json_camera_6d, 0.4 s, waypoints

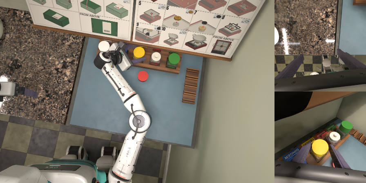R 11 -201 1070, 61 -27 74, 52 84 -12, 69. L -506 12 884, -1 15 99, 100 2 0, 128. Base. Camera 1158, 1 -15 -99
{"right": {"position": [0.011, -0.201, 1.070], "rotation": [0.595, -0.465, -0.656, 0.522, 0.844, -0.124], "gripper": 0.069}, "left": {"position": [-0.506, 0.012, 0.884], "rotation": [0.024, -0.989, 0.149, 1.000, 0.025, 0.003], "gripper": 0.128}, "base": [0.000, 0.000, 0.000]}

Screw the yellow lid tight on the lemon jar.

{"right": {"position": [0.011, -0.202, 1.071], "rotation": [0.577, -0.491, -0.652, 0.561, 0.819, -0.120], "gripper": 0.069}, "left": {"position": [-0.506, 0.012, 0.884], "rotation": [0.024, -0.989, 0.149, 1.000, 0.025, 0.003], "gripper": 0.128}, "base": [0.000, 0.000, 0.000]}
